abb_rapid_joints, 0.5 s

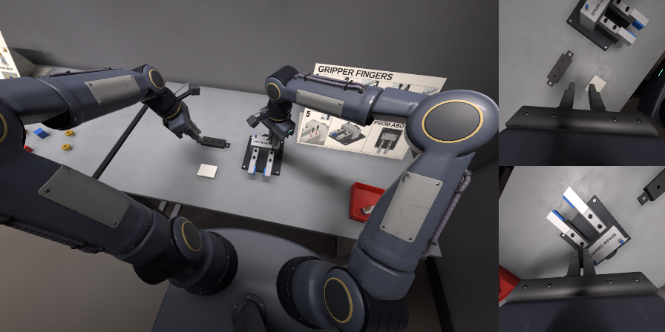R joints -11 49 38 83 -44 77 -80, 461 30 127, -1 0 -100, 64 77 -1, 4. L joints 35 6 23 109 -3 55 -72, 409 279 157, 18 -30 -94, -85 -52 0, 25. Torso joints 525. Base. Head 13 58. Camera 39 16 644, 51 12 -85, 23 -97 0
T_ROB_R: MoveAbsJ [-10.8,48.6,38.1,82.9,-43.7,77.0,-80.1], vmax, fine, tool0;
T_ROB_R: g_MoveTo 4.4;
T_ROB_L: MoveAbsJ [35.5,5.6,23.3,108.8,-3.0,55.3,-71.5], vmax, fine, tool0;
T_ROB_L: g_MoveTo 25.5;
Set_torso [525.0];
Set_base [0.0,0.0,0.0];
Set_head [13.1,58.4];

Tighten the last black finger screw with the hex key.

T_ROB_R: MoveAbsJ [-4.9,52.9,49.4,83.4,-52.1,81.8,-136.0], vmax, fine, tool0;
T_ROB_R: g_MoveTo 0.0;
T_ROB_L: MoveAbsJ [35.5,5.7,23.3,108.9,-3.1,55.1,-71.5], vmax, fine, tool0;
